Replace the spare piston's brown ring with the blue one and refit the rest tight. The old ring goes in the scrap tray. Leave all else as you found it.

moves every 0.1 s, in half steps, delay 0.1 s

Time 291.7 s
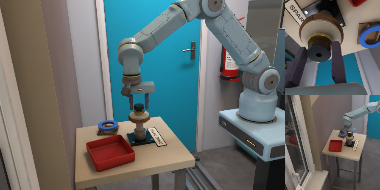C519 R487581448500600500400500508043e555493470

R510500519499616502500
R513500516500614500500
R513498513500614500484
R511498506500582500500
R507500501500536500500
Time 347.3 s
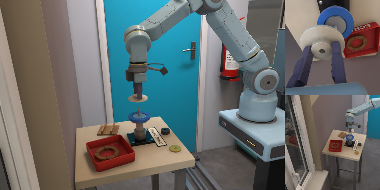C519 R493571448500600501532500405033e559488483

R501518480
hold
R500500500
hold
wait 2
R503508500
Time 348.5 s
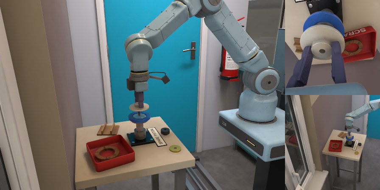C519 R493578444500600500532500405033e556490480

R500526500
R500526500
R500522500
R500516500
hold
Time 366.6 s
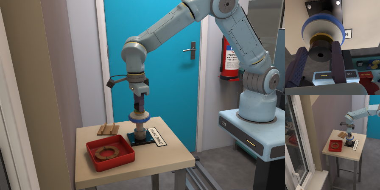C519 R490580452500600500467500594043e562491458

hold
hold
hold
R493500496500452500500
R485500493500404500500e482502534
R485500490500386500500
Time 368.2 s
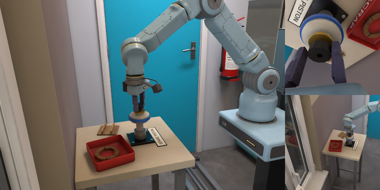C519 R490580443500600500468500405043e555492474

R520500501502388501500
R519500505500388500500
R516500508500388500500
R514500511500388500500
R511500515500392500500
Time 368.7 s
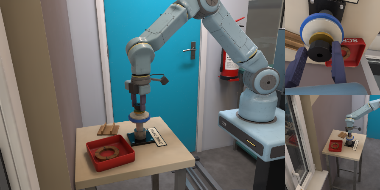C519 R495580444500600500569500427043e555491483

R507500516500394500500
R506500518500394500500
R503500518500392500500e491510542
R498502519500394500500
R493502518499398502500
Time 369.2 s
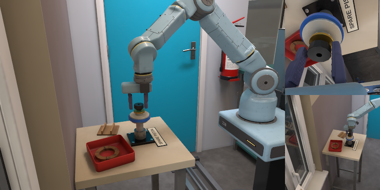C519 R497580449500600500598500520043e553492493

R491500514499400502500
R490500512500402500484
R489500507500426500500
R494500501500468500500
R500500500
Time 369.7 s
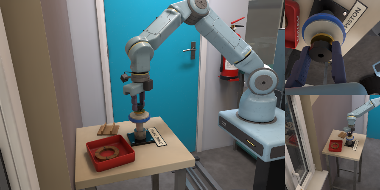C519 R494580452500600500554500584035e550496500

hold
hold
R507500495500544500490
R510500490501586498500
R510500488501604498500e512486473
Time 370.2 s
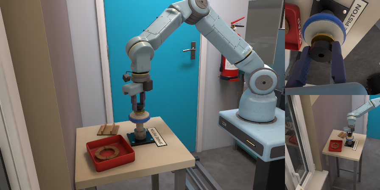C519 R494580451500600500570500571034e550496499

R509500486500604500500
R506500484498606499500
R501500483498608499500
R498500483498608499500
R494500485498606499500
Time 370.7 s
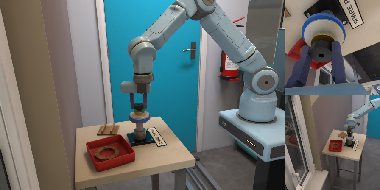C519 R496580447499600500598501480034e553492491

R491500485498606499500
R487500487498608499500
R485500490498612499500e497504472
R482500493498612499500
R483500496498612499500
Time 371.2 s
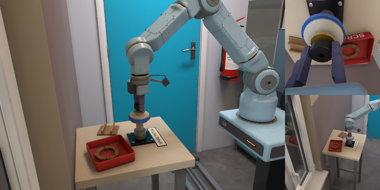C519 R493580444500600501533501406034e555491481

R482500500497616500500
R481500505497616500500
R482500509497618500500
R484500513499618502500
R487500515499620502500e504500483
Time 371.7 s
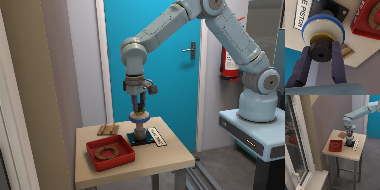C519 R489580445501600501431501428034e555492472

R490500518499618502500
R495500519499618502500
R499500520499618502500
R502500520499618502500
R508500519500618503500
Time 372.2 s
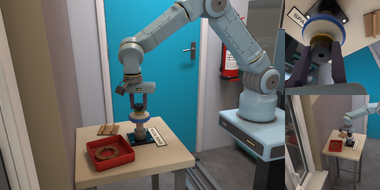C519 R488580449501600500405501531034e557492466

R510500516500620503500
R513500513502616501510
R510500510502578501509
hold
hold
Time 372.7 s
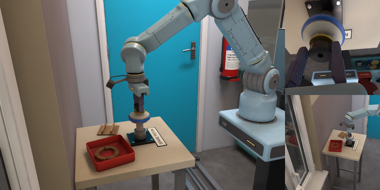C519 R490580452501600500466500594043e561492458

R499500502500500500500
hold
hold
hold
hold
R494500495500450500500e491498521
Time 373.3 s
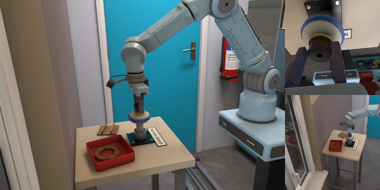C519 R490580452500600500467500594043e562491458

R486500491500400500500e482500534
R485498490500382500500e482504534
R490500484500382500500
R494500479500384500500
R497500479500382500500
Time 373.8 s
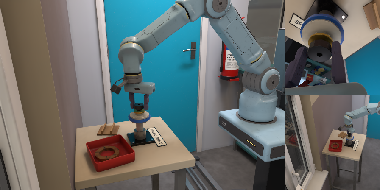C519 R487580449500600500405500530043e558492465

R501500480500382500500
R507500482500382500500
R511502483502382501500
R513502485502382501500
R515500489500382500500e495498532
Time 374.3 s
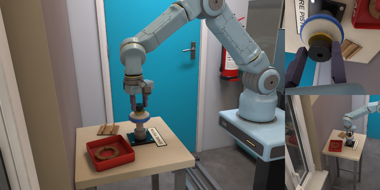C519 R489580444500600500432500427043e556492471

R518500494500382500500e495496535
R520500498500384500500e499496533
R521500499502386501500e500496531
R519500505502388501500
R515498510500390500500
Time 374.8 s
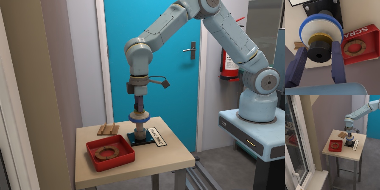C519 R493580443500600500534500406043e555492480

R513500513500390500500
R511500515500390500500
R510500516500392500500
R503500518500392500500
R500500518500394500500
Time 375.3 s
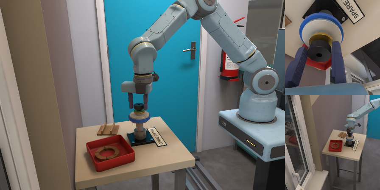C519 R497580447500600500598500482043e554491489

R498502519500396500500e488512540
R494500516499398502500e487514538
R490500515499398502500e486516535
R490502512502402501484e483522533
R491502505500434500500e484520526
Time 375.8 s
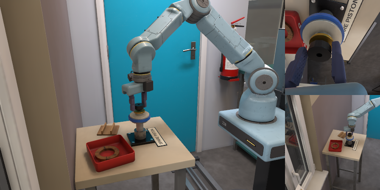C519 R495580451500600500570500572043e551495499

R494500501500472500500
R500500500
hold
hold
R507500495500544500490e514482473
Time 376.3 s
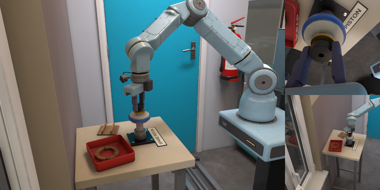C519 R494580451500600500552500585034e549497502

R510500490498588499500e522474458
R510500488498604499500e518478463
R509500486500606500500e514484467
R504500485498606499500
R501500483498606499500
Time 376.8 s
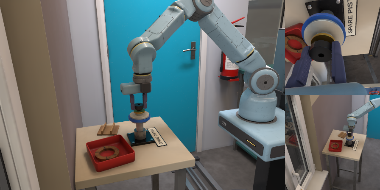C519 R496580449499600500598501520034e552493494

R498500483498606499500
R494500485498606499500
R491500485498608499500
R489500488498610499500
R486500489498612499500
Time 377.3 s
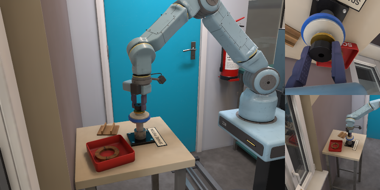C519 R495580445499600500569501427034e555491484

R485500493498612499500
R483500496498612499500
R482500500498616499500e498506477
R482500503497618500500
R484500507497618500500
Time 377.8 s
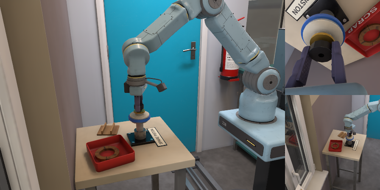C519 R490580444500600501468501405034e555492474

R485500511497616500500
R489500514499618502500
R492500516499618502500
R496500517499618502500
R500500518499616502500
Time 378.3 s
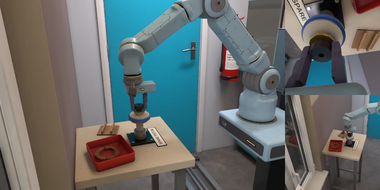C519 R488581447501600500401501487034e557492467

R503500518499618502500e514494480
R507498516500618503500e517494480
R511498515500616503500
R514498511500614503510
R509498508500578503509
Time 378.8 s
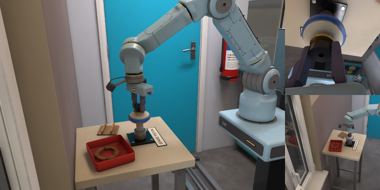C519 R489581451501600500445501583034e560492460

R505500504500530500500
R500500503500504500500
hold
hold
hold
hold
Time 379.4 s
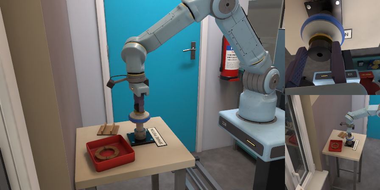C519 R490580452500600500467500594043e562492457

hold
R493500496500450500500
R486500491500400500500
R483500489500382500500
R487500484502382501500
R492500481502384501500
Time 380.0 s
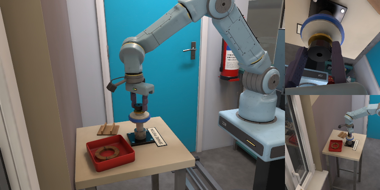C519 R488580451500600500419500559043e559492462

R498502480501384498500
R502502481501382498500
R505500481500382500500e490500531
R511500483500382500500e492498532
R514500486500382500500
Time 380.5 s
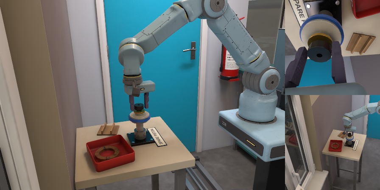C519 R487580445500600500412500453043e556493469

R516500487500384500500
R518500491502384501500
R520500498502386501500
R519500502500388500500
R518500507500388500500
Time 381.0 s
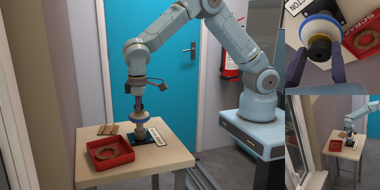C519 R492581443500600500503500400043e555491476

R516500508500388500500
R515498513500390500500e495500540
R511500515502392501500e494502542
R507502516502392501500
R504500517500394500500
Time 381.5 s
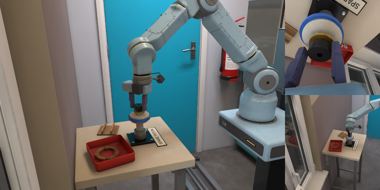C519 R496580446500600500588500453043e554491486

R500500518500396500500
R498500519500396500500
R494500516500396500500
R490500515500398500500
R489500514500402500484
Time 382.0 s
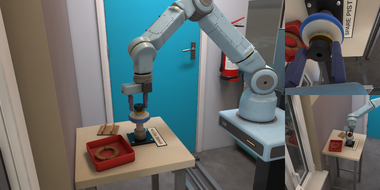C519 R496580450500600500587500550043e552493496

R492502506500432500500
R494500501500472500500
R498500496
hold
hold
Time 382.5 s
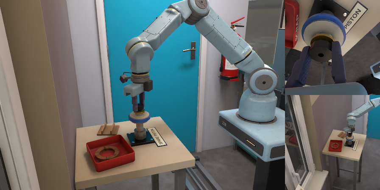C519 R494580451500600500552500585034e550496499

hold
R502500501500502500490
hold
hold
R507500495500544500500
R510500490498588499500e510488482
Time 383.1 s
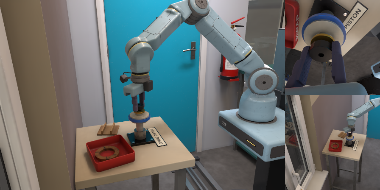C519 R494580451500600500553500585034e550496499

R510500488498602499500e512488476
R507500485498604499500e511488470
R506500484498606499500e511488468
R501500483498606499500e510490466
R498500483498606499500e507494467
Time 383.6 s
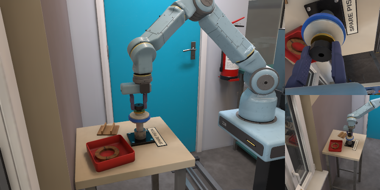C519 R496581448500600500599500510034e553492492

R494500485498606499500
R491500485498608499500
R489500488498610499500
R486500489498612499500
R485500493498612499500
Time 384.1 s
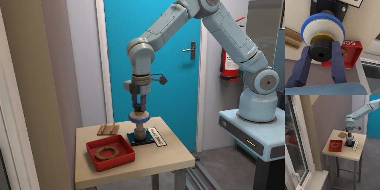C519 R494581445500600501560501420034e555491482

R483500496497612500500
R482500500497614500500
R482500503497616500500e499506479
R484500507497618500500e500504482
R485500511497618500500
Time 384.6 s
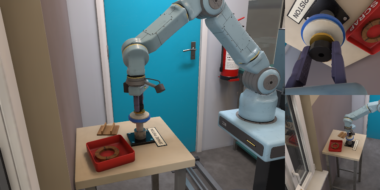C519 R490581444500600501459501409034e555492473

R489500514499616502500
R492500516499618502500
R496500517499618502500
R499500517499618502500
R503500518500618503500
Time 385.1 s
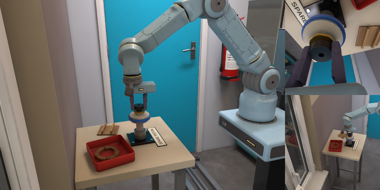C519 R488581448501600500400501498034e557493466

R507500516500616503500e518494478
R511500515500616503500
R514500511500614503510
R509500508502578501509
R503500505502532501500
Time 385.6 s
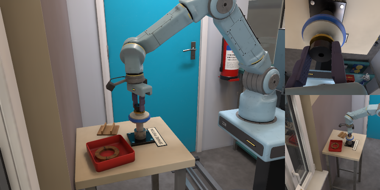C519 R490581452500600500454501589035e561492459

hold
hold
hold
hold
hold
R493500496500450500500
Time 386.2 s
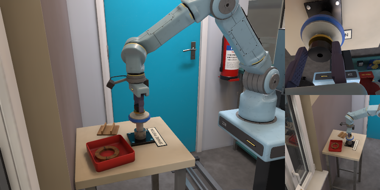C519 R490581452500600500467500594043e562492457

R486500491500400500500
R485500490500384500500
R489500485500382500500
R492500481500380500500
R498500480501382498500
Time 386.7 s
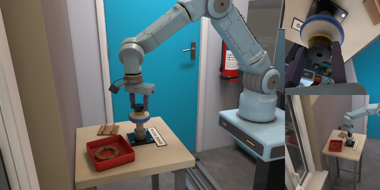C519 R487581450500600500409500540043e558492463

R502500478503382500500e487502528
R505500481500382500500
R510500485500382500500
R514502486500382500500
R517500488500382500500
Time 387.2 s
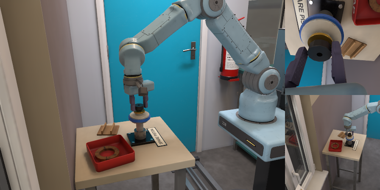C519 R488581445500600500424500435043e555493471

R518500494500382500500
R518500497502384501500
R518500500502388501500
R519500505500388500500
R518500510500388500500
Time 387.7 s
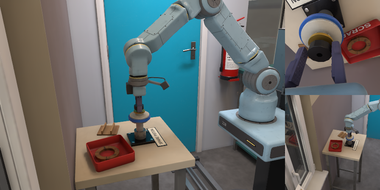C519 R493581443500600500524500403043e555491478

R515500513500390500500e494500542
R511500515500392500500
R506500518500392500500
R504500517500392500500
R502500517500396500500
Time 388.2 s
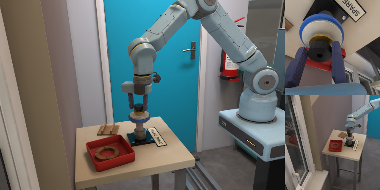C519 R496581447500600500596500473043e554491488

R498500519499396502500
R493500518499398502500
R490500515500398500500
R487502513500400500484
R491502505500432500500e487516523
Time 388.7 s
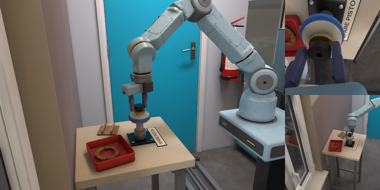C519 R495581451500600500576500565043e551494497

R496500499500474500500e492510509
hold
R500500500500500500500
hold
hold
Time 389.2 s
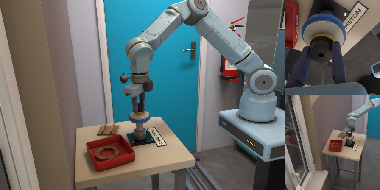C519 R494581451500600500553500585034e549497500

R502500501500500500490
hold
hold
R505500497500544500500
R510500490500586500500
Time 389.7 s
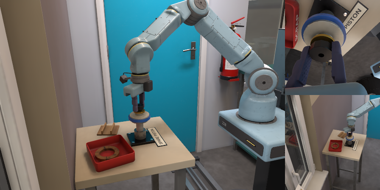C519 R494581451500600500556500583034e549497500

R510500488500600500500
R509500486500602500500
R504500485500602500500
R503500484498604499500e507492469
R497500485498604499500e504496473
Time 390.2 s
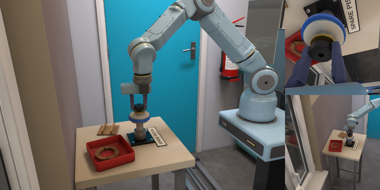C519 R496581448500600500600500502034e553492492

R494500485498606499500
R491500485498608499500
R489500488498608499500
R488500490498610499500
R485500493498612499500
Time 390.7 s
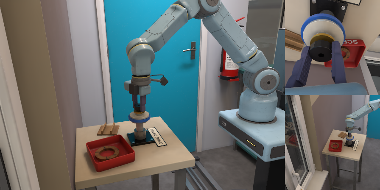C519 R494581444500600501555501416034e555491482

R483500496497612500500
R483500499497610500500
R483500504497610500500e500504482
R484500507497610500500
R487500510497610500500
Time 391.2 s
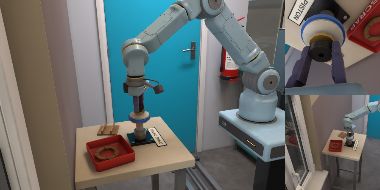C519 R490581444500600501453501412034e555492473

R489500514496610502500
R490500515497610503500
R494500516499612502500
R499500517499612502500
R502500517499610502500
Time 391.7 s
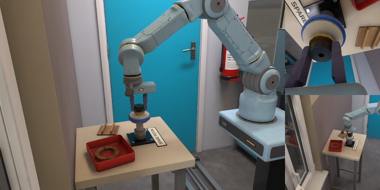C519 R488581448501600500400501497034e556493467

R504500517500604503500e513494485
R507500514500590503500e513494487
R507500511500580503500
R508500509500576503500
R508498506502562501500
